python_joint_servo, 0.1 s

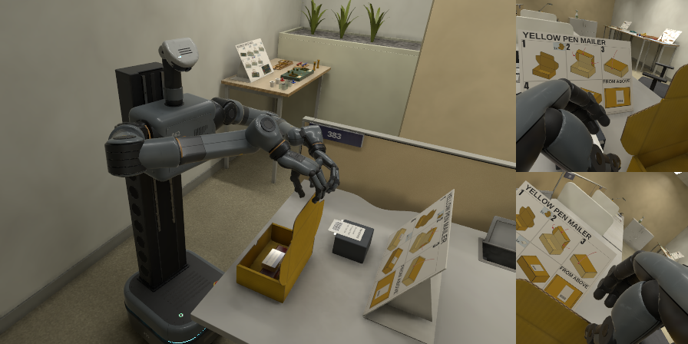R joints 97 60 -80 112 57 -63 74, 641 -25 324, 25 6 -97, 95 19 26, 32, tips 17 23 123, 26 71 125, 6 71 125, -15 71 121. L joints 3 68 -4 130 65 -42 63, 557 207 209, 16 -72 -67, -99 -12 -10, 37, tips 17 -20 124, 26 -73 125, 6 -73 124, -15 -73 121. Torso joints 549. Base. Camera 1045 -813 875, -52 70 -49, 78 62 5
right.servo_j([1.688, 1.053, -1.392, 1.957, 0.992, -1.105, 1.289])
right.gripper.move(0.032)
right.move_thumb(0.017, 0.023, 0.123)
right.move_index(0.026, 0.071, 0.125)
right.move_middle(0.006, 0.071, 0.125)
right.move_ring(-0.015, 0.071, 0.121)
left.servo_j([0.054, 1.184, -0.075, 2.262, 1.143, -0.728, 1.107])
left.gripper.move(0.037)
left.move_thumb(0.017, -0.020, 0.124)
left.move_index(0.026, -0.073, 0.125)
left.move_middle(0.006, -0.073, 0.124)
left.move_ring(-0.015, -0.073, 0.121)
torso.move(0.549)
base.move(0.000, 0.000, 0.000)

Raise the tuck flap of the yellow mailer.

right.servo_j([1.687, 1.055, -1.391, 1.959, 0.993, -1.104, 1.289])
left.servo_j([0.122, 0.992, -0.233, 2.206, 0.773, -0.771, 1.407])
left.gripper.move(0.036)
left.move_index(0.026, -0.072, 0.125)
left.move_middle(0.006, -0.073, 0.125)
left.move_ring(-0.015, -0.074, 0.121)
